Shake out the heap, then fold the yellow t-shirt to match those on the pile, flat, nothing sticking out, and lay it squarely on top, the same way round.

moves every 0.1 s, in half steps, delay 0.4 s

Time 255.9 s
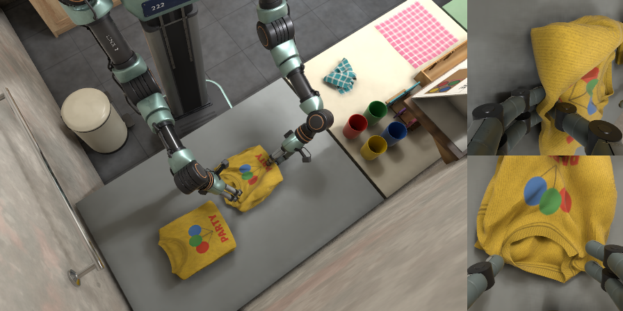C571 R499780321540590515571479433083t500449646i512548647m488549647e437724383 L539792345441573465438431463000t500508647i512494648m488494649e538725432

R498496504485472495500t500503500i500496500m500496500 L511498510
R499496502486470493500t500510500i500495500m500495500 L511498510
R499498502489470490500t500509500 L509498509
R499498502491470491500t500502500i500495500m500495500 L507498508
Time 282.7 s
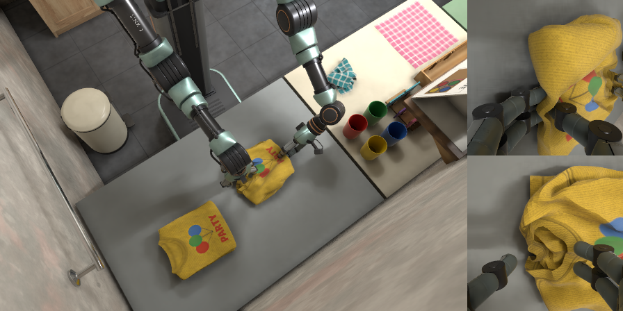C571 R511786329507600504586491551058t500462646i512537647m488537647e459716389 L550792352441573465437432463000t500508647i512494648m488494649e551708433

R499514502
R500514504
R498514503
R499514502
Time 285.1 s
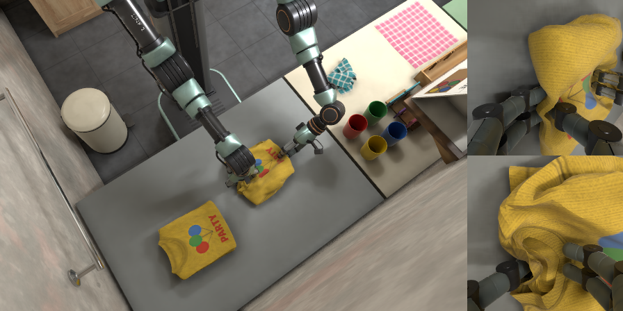C571 R513795330506600504586493551025t500482642i512523644m488523645e461713387 L550792352441573465437432463000t500508647i512494648m488494649e552708433

R503498506t500500501
R501498505502500497500t500502500i500497500m500497500
R504498505t500505499i500495499m500495499
R504500505502500497500t500507498i500494499m500494499
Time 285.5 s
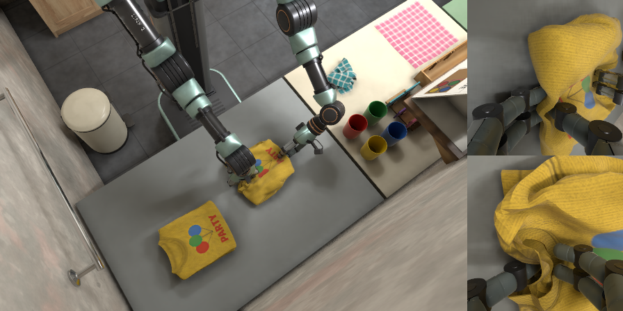C571 R514795331508600505586491551010t500488641i512515644m488515644e461713387 L550792352441573465437432463000t500508647i512494648m488494649e551708433

R504498505503500495500t500507498i500493499m500493499
R501498505503500495500t500506498i500494499m500494499
R501500505502500497500t500506498i500494499m500494499
R503500506t500507497i500493498m500494498
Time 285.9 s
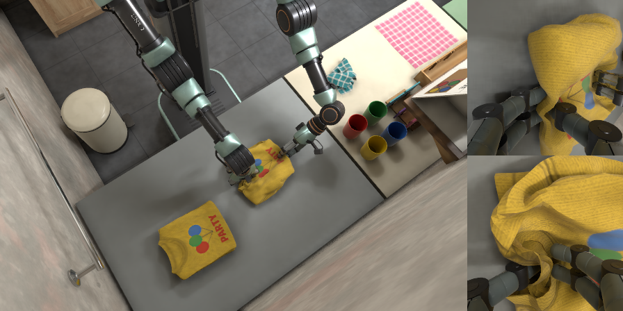C571 R515795332510599506585489551006t500490642i512512644m488512644e461713388 L550792352441573465437432463000t500508647i512494648m488494649e551708433

R504500505t500508497m500494498
R503500506m500494498
Ri500493498
R501500505t500508497
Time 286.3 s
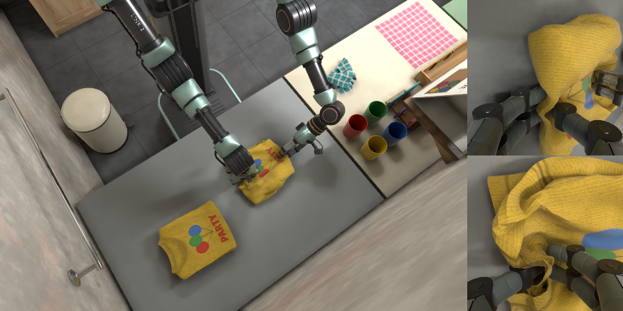C571 R516795332513599507585485551000t500493641i512509644m488508644e460713388 L550792352441573465437432463000t500508647i512494648m488494649e551708433

Rm500493498
Rt500509496i500493497
Ri500492497
Rm500493497
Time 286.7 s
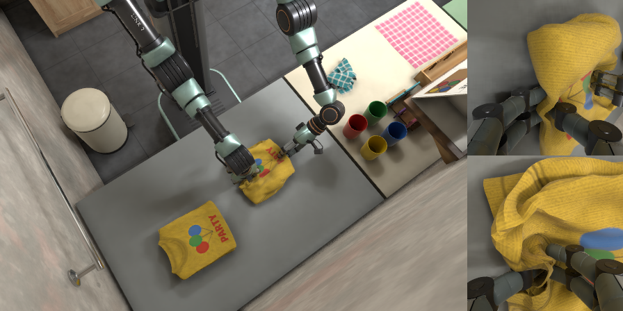C571 R517795333513599507585485551000t500493642i512509644m488508644e461713388 L550792352441573465437432463000t500508647i512494648m488494649e551708433

Rt500510496
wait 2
R498492503501500498500m500492497 L497490501
R498484503502500497500 L497484501
R497480501502500497500 L496480502
R496476500502500497500i500492497 L495478504
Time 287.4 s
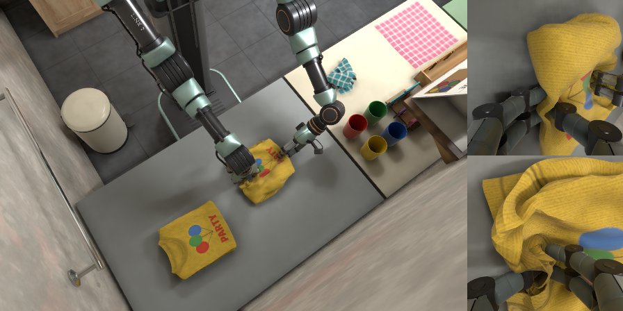C571 R517795333513599507585485551000t500493643i512508645m488508644e461713388 L550792352441573465437432463000t500508647i512494648m488494649e552708433

R496476500t500510496 L494478503
R496478502502500497500 L495478501
R497478501i500491496 L497480501
R496478500502500497500t500510495m500490496 L497480501
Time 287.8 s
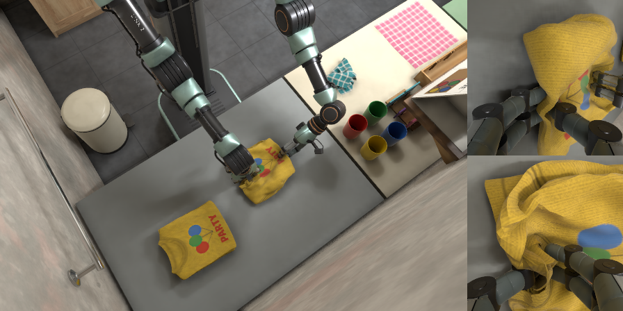C571 R517792333515599509585483550000t500494643i512508645m488508645e460714388 L550790352441573465437432463000t500508647i512494648m488494649e550711435

R498476499 L497480501
R497478501502500497500 L495480501
R497476501502500497500 L496480500
R495478501 L496480502
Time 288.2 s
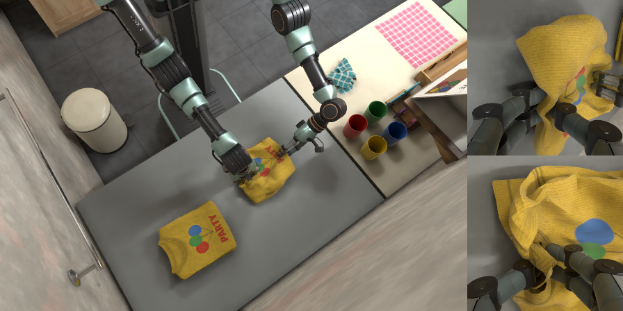C571 R517788333517598510584480550000t500494643i512508645m488508645e459715389 L549786352441573465437432463000t500508647i512494648m488494649e548713437

R497478501502498497500 L497480501
R499480502 L496482502
R497486501501500498500 L497488501
hold
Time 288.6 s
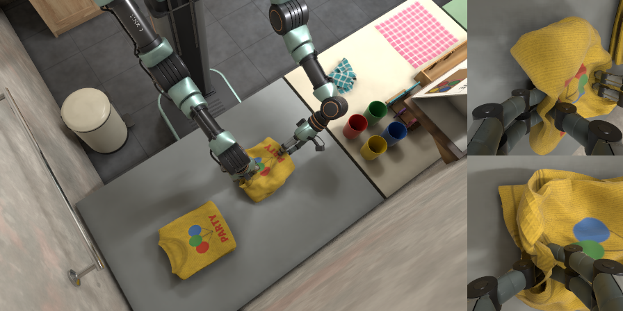C571 R516784332519598511584478550000t500494643i512508645m488508645e458716390 L548782351441573465437432463000t500508647i512494648m488494649e547715439

hold
hold
R499496502
hold
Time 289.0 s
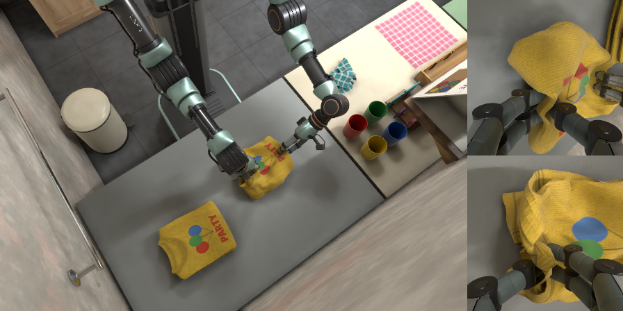C571 R516780332521597512583476550000t500494643i512508645m488508645e457716390 L548779351441573465437432463000t500508647i512494648m488494649e546716440

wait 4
L498496503
R499490502 L498488503
R497482501 L496482502
R497478501 L496478500
R496478502 L496478500
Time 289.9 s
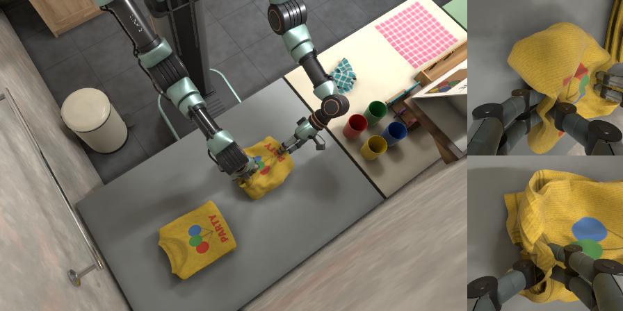C571 R516780332521597512583476550000t500494643i512508645m488508645e457716390 L548779351441573465437432463000t500508647i512494648m488494649e546716440

R497478501 L497478501
R497478501 L497478501
R497478501 L497478501
R497478501 L497478501
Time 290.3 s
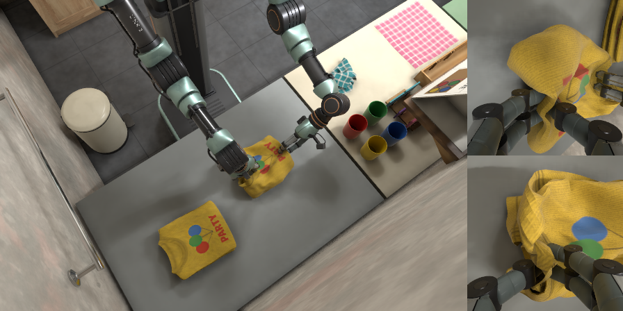C571 R516778332521597512583476550000t500494643i512508645m488508645e457717390 L548777351441573465437432463000t500508647i512494648m488494649e545716440

R496478500 L496478502
R496476500 L497478501
R497478501 L497478501
R497480501 L497480501
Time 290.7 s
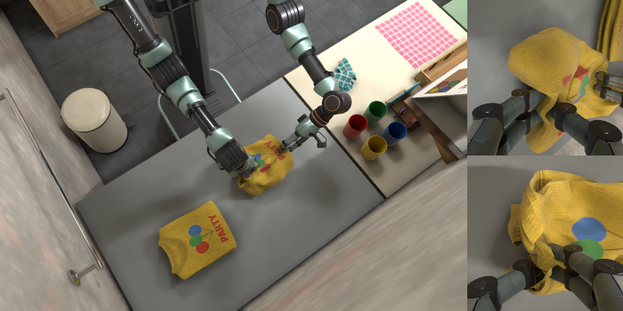C571 R516774332521597512583476550000t500494643i512508645m488508645e457717390 L548773351441573465437432463000t500508647i512494648m488494649e545717441

R499486502 L497486501
hold
hold
hold
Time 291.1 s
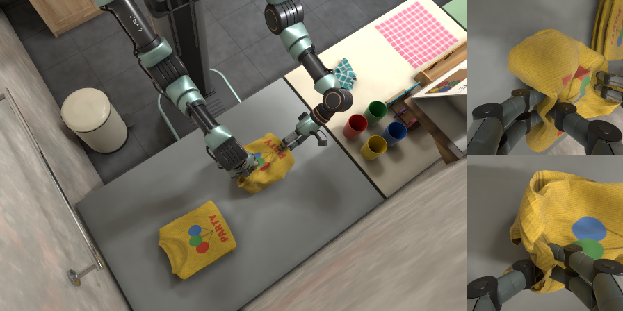C571 R515769332521597512583476550000t500494643i512508645m488508645e457717390 L547769351441573465437432463000t500508647i512494648m488494649e544717441

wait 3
R501494503502500497500 L496494500
R504492505503500495500 L492492498501500498500
R506490506503500495500 L489490496
R506490506503500495500 L488490497501500498500
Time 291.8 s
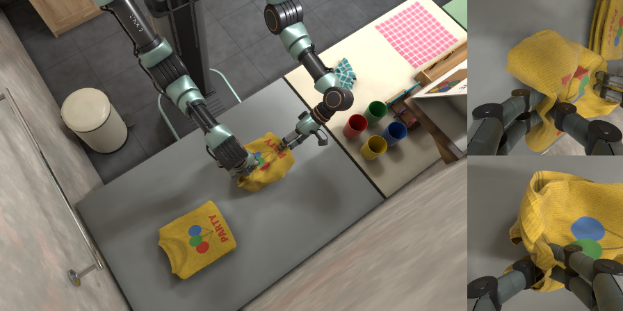C571 R515768331521597512583476550000t500494643i512508645m488508645e458717390 L547767350441573465437432463000t500508647i512494648m488494649e544717441

R506488506504500493500 L486490496501500498500
R506490506504500493500 L489490496
R507490508504500493500 L489490496501500498500
R508490507503500495500 L489490496
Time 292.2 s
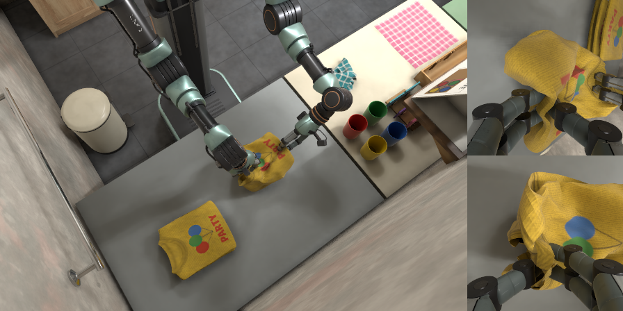C571 R516767332524596514583473549000t500494643i512507645m488508645e457717390 L546766350442574466437433462000t500508647i512494648m488494649e543717440

R506490506503500495500 L489490496499500497500
R506490506504500493500 L489490496
R505490507504500493500 L489492496501500498500
R506490506504500493500 L489492496
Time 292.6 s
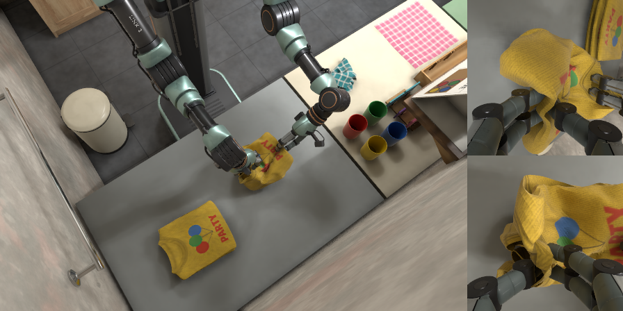C571 R518765333528595517581467549000t500494643i512507645m488508645e457717389 L544765348443575466436434462000t500508647i512494648m488494649e541717439

R508490507504500493500 L489490496502500497500
R506490506503500495500 L490490497
hold
R501496503 L496496502
